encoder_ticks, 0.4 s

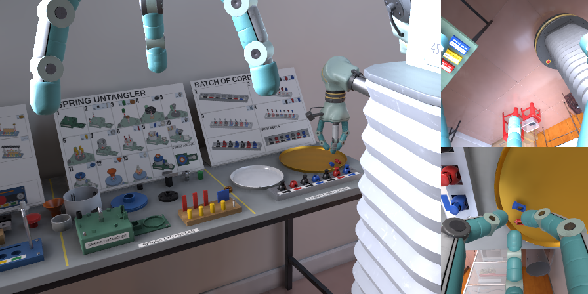R joints -30 23 71 101 89 -136 100, 25 -621 73, 0 -1 -100, -26 -97 1, 18, tips 0 -17 147, 15 9 146, -15 8 147. L joints 122 37 -109 80 -105 118 -90, 538 260 497, 0 0 -100, 0 -100 0, 142, tips 0 82 147, 71 -41 147, -71 -41 147. Torso joints 470. Base. Camera 536 581 553, -12 -93 -34, -99 15 -5
1702,2306,2860,3195,3059,502,3190,18,0,-17,147,15,9,146,-15,8,147,3441,2471,805,2954,851,3393,1018,142,0,82,147,71,-41,147,-71,-41,147,470,0,0,2048

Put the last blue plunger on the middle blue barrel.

1704,2307,2858,3182,3056,506,3196,19,0,-15,147,16,9,146,-15,8,147,3442,2470,805,2954,851,3393,1018,142,0,82,147,71,-41,147,-71,-41,147,470,0,0,2048
